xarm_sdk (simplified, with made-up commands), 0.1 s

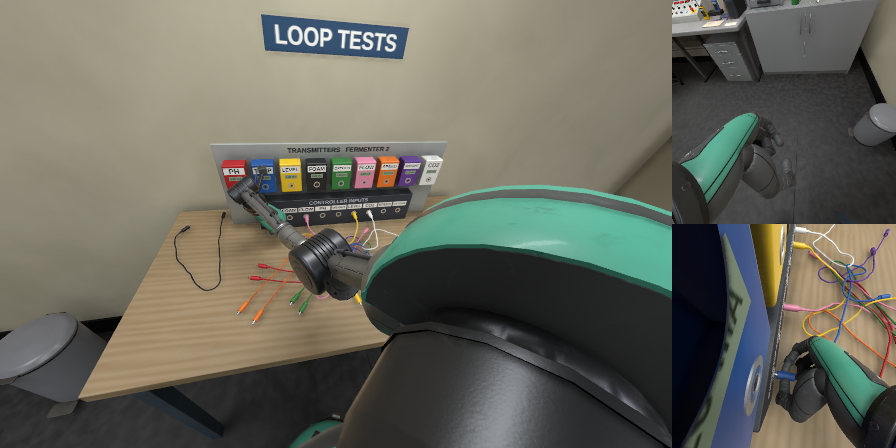R 625 -425 35, 55 -12 -83, -73 -55 -40, 0, tips 15 36 105, 20 57 108, 6 45 63, -10 43 56, -22 42 51. L 422 420 175, 37 -26 -89, -25 -95 18, 9, tips 17 -30 107, 18 -65 107, 7 -43 74, -10 -40 66, -21 -39 59. Base. Head -52 37. Camera 87 -68 558, 45 -63 -64, -78 -62 6
right.set_servo_cartesian([625.1, -425.1, 34.5, -154.0, -23.1, -63.9])
right.set_gripper_position(0)
right.move_thumb(15.4, 36.4, 105.3)
right.move_index(20.0, 57.0, 108.0)
right.move_middle(6.4, 45.4, 62.9)
right.move_ring(-10.1, 43.5, 55.6)
right.move_little(-22.1, 42.2, 50.7)
left.set_servo_cartesian([421.6, 419.9, 174.8, 168.8, -24.8, -10.1])
left.set_gripper_position(83)
left.move_thumb(17.3, -29.6, 106.7)
left.move_index(17.5, -64.8, 107.5)
left.move_middle(6.6, -43.1, 73.6)
left.move_ring(-9.6, -40.5, 65.7)
left.move_little(-21.2, -38.6, 59.3)
base.move(0.0, 0.0, 0.0)
head.move(-51.6, 36.9)

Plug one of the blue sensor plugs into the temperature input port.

right.set_servo_cartesian([625.6, -426.5, 36.3, -153.7, -24.3, -64.5])
right.move_thumb(19.9, 51.8, 96.9)
right.move_index(22.3, 39.9, 97.1)
right.move_middle(6.4, 45.4, 63.0)
right.move_ring(-10.4, 42.9, 55.8)
right.move_little(-21.4, 41.4, 51.3)
left.set_servo_cartesian([421.7, 419.8, 174.7, 168.8, -24.8, -10.1])
left.set_gripper_position(86)
left.move_thumb(17.2, -29.5, 106.7)
left.move_index(17.5, -64.7, 107.7)
left.move_middle(6.6, -43.8, 72.9)
left.move_ring(-9.6, -40.5, 65.6)
left.move_little(-20.6, -38.8, 58.5)
base.move(0.1, 0.0, 0.0)
head.move(-51.5, 36.9)
